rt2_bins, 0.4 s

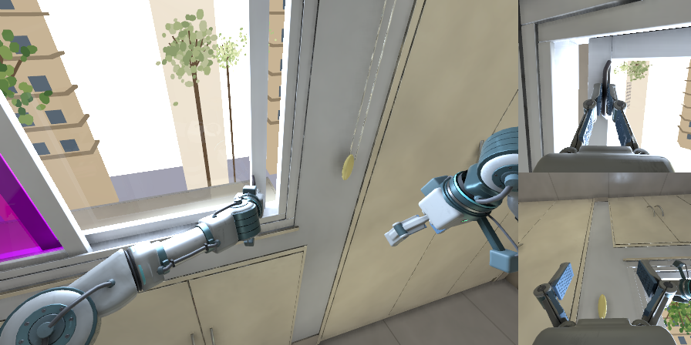R 358 -404 1245, 33 0 -94, 0 100 0, 96. L 678 -174 1152, 85 -35 -40, 38 93 0, 8. Base. Head -17 34. Camera 128 -25 1607, 80 -24 -55, -28 -96 0

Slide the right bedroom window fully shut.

0 128 128 128 128 128 128 0 128 96 128 129 127 126 255 128 128 128 128 128
